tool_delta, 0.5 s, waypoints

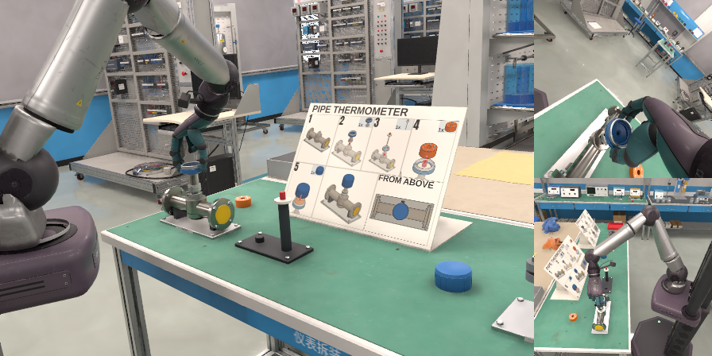R -205 261 1157, 1 100 0, -83 1 55, 52, tips 13 12 124, 24 78 125, 6 78 125, -9 40 59, -21 40 53. Base. Camera 1214, -2 26 97, 100 8 0

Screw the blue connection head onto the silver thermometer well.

R502500501500501629485t505520497i499492499m500494499r499502498l500501498 B500500500
